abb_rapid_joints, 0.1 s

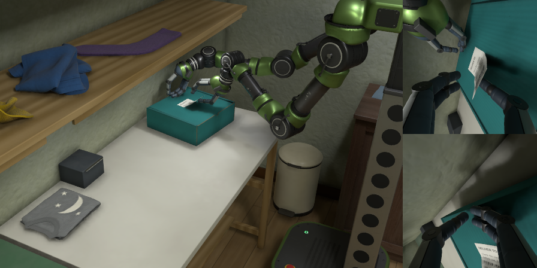R joints -6 45 48 69 -51 106, 824 -6 115, 34 47 -82, -48 -66 -58, 4, tips 0 -11 146, 12 9 146, -12 10 146. L joints -24 22 101 -5 -107 28, 672 32 154, 82 6 -56, -56 -10 -82, 33, tips 0 25 146, 12 -25 146, -12 -25 146. Torso joints 557. Base. Camera -144 1739 1040, 37 -79 -49, -90 -44 3
T_ROB_R: MoveAbsJ [-5.8,45.0,47.7,68.6,-51.0,105.6], vmax, fine, tool0;
T_ROB_R: g_MoveTo 3.5;
T_ROB_R: Set_thumb [0.0,-11.0,145.6];
T_ROB_R: Set_index [11.5,9.3,146.4];
T_ROB_R: Set_middle [-11.5,10.1,146.1];
T_ROB_L: MoveAbsJ [-23.6,22.1,100.7,-5.4,-107.4,27.8], vmax, fine, tool0;
T_ROB_L: g_MoveTo 32.6;
T_ROB_L: Set_thumb [0.0,24.9,145.7];
T_ROB_L: Set_index [11.5,-24.7,146.3];
T_ROB_L: Set_middle [-11.5,-24.8,146.4];
Set_torso [556.9];
Set_base [0.0,0.0,0.0];

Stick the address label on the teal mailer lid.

T_ROB_R: MoveAbsJ [-5.8,45.0,47.5,68.7,-51.0,105.5], vmax, fine, tool0;
T_ROB_R: g_MoveTo 5.7;
T_ROB_R: Set_thumb [0.0,-11.2,145.7];
T_ROB_R: Set_index [11.5,13.3,147.4];
T_ROB_R: Set_middle [-11.5,11.4,146.5];
T_ROB_L: MoveAbsJ [-21.3,24.5,98.7,1.6,-110.6,33.9], vmax, fine, tool0;
T_ROB_L: g_MoveTo 32.4;
T_ROB_L: Set_thumb [0.0,24.6,145.7];
T_ROB_L: Set_index [11.5,-24.9,146.3];
T_ROB_L: Set_middle [-11.5,-24.9,146.4];
Set_base [-0.1,-0.1,0.0];
